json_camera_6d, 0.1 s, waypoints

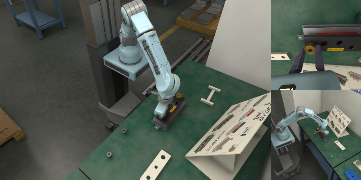R 138 105 913, 2 70 72, 46 -64 61, 29. Base. Camera 1630, -2 -70 -72
{"arm": {"position": [0.138, 0.105, 0.913], "rotation": [-0.889, -0.315, 0.332, 0.458, -0.645, 0.613], "gripper": 0.029}, "base": [0.000, 0.000, 0.000]}

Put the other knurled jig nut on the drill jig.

{"arm": {"position": [0.144, 0.109, 0.908], "rotation": [-0.570, -0.579, 0.583, 0.822, -0.413, 0.393], "gripper": 0.000}, "base": [0.000, 0.000, 0.000]}
